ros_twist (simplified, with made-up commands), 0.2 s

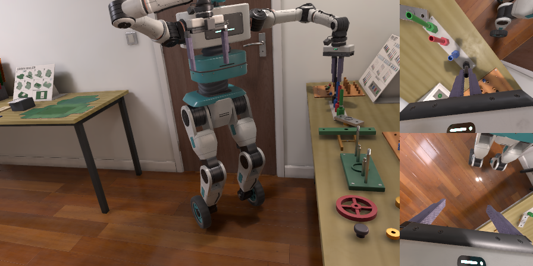R 388 -209 1076, 0 0 -100, 0 100 0, 128. L 362 479 865, 0 0 -100, -97 -26 1, 13. Base. Camera 1389 -687 1264, -86 34 -39, 42 90 -13

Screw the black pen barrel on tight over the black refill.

right_twist: {linear: {x: 0.000, y: 0.000, z: 0.000}, angular: {x: 0.00, y: 0.00, z: 0.00}}
right_gripper: {position: 0.128}
left_twist: {linear: {x: -0.002, y: 0.001, z: -0.004}, angular: {x: 0.00, y: 0.01, z: 1.78}}
left_gripper: {position: 0.000}
cmd_vel: {linear: {x: 0.000, y: 0.000}, angular: {z: 0.00}}
